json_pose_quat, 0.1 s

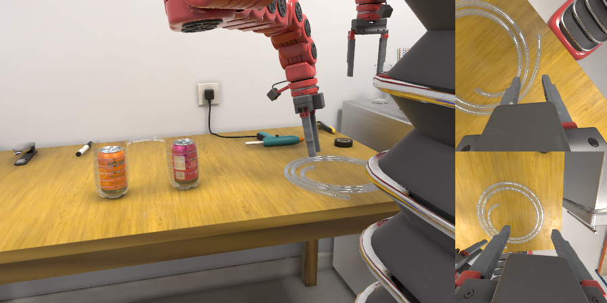R 673 -269 276, 0 0 -100, -17 -99 0, 70. L 549 -71 108, -17 -14 -98, -80 60 5, 36. Camera -276 307 391, 94 -18 -30, -20 -98 -3
{"right": {"position": [0.673, -0.269, 0.276], "rotation": [0.001, -0.996, 0.086, 0.001], "gripper": 0.070}, "left": {"position": [0.549, -0.071, 0.108], "rotation": [0.108, 0.448, -0.887, 0.026], "gripper": 0.036}}

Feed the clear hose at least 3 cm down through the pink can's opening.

{"left": {"position": [0.527, -0.082, 0.089], "rotation": [0.114, 0.390, -0.913, 0.028]}}
